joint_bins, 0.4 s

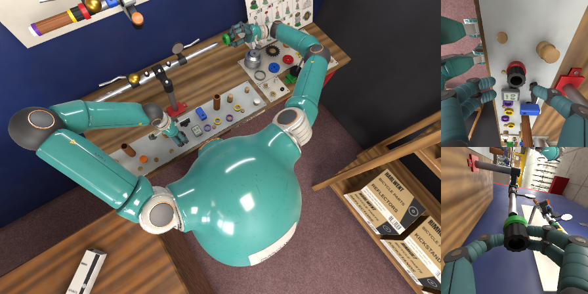R joints 75 79 -79 59 21 83 55, 568 -338 184, 25 97 7, -21 -1 98, 28, tips 0 -21 130, 12 25 131, -12 24 131. L joints 140 55 -123 133 -79 34 92, 337 55 66, 0 -26 -96, 100 0 0, 57, tips 0 37 135, 12 -37 137, -12 -36 136. Torso joints 440. Base. Camera -67 134 932, 28 -21 -94, -54 -84 3

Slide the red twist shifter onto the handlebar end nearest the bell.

128 128 128 128 128 128 128 27 128 128 128 128 128 128 128 128 128 125 125 126 127 121 125 132 107 128 126 126 128 132 124 128 131 124 128 128 128 128
